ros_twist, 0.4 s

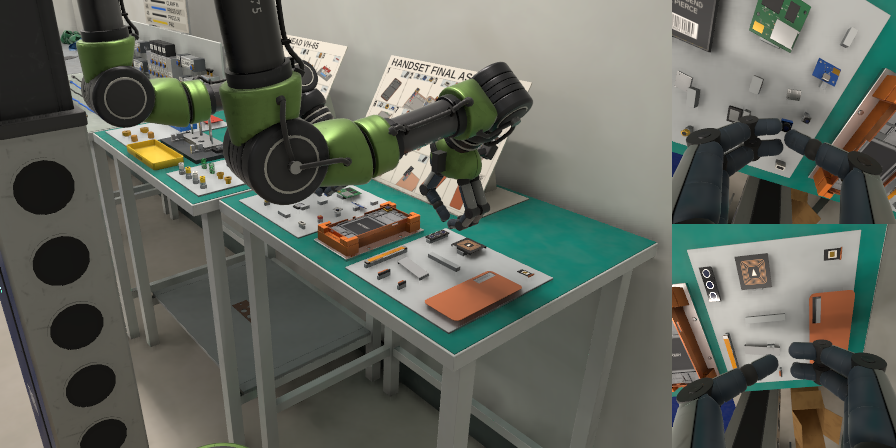R 459 -203 97, 0 0 -100, 0 -100 0, 10, tips 0 -14 129, 12 13 131, -12 13 131. L 445 133 43, 0 1 -100, 31 -95 -1, 1, tips 0 9 130, 12 -11 131, -12 -7 130. Base. Camera -229 -817 527, 54 73 -43, 80 -60 -2

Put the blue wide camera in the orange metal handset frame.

right_twist: {linear: {x: 0.000, y: 0.000, z: 0.000}, angular: {x: 0.00, y: 0.00, z: 0.00}}
right_gripper: {position: 0.010}
right_thumb: {thumb_x: 0.000, thumb_y: 0.000, thumb_z: 0.000}
right_index: {index_x: 0.000, index_y: 0.000, index_z: 0.000}
right_middle: {middle_x: 0.000, middle_y: 0.000, middle_z: 0.000}
left_twist: {linear: {x: 0.083, y: -0.189, z: 0.001}, angular: {x: 0.00, y: 0.01, z: -0.18}}
left_gripper: {position: 0.000}
left_thumb: {thumb_x: 0.000, thumb_y: 0.000, thumb_z: 0.000}
left_index: {index_x: 0.000, index_y: 0.000, index_z: 0.000}
left_middle: {middle_x: 0.000, middle_y: 0.000, middle_z: 0.000}
cmd_vel: {linear: {x: 0.000, y: 0.000}, angular: {z: 0.000}}
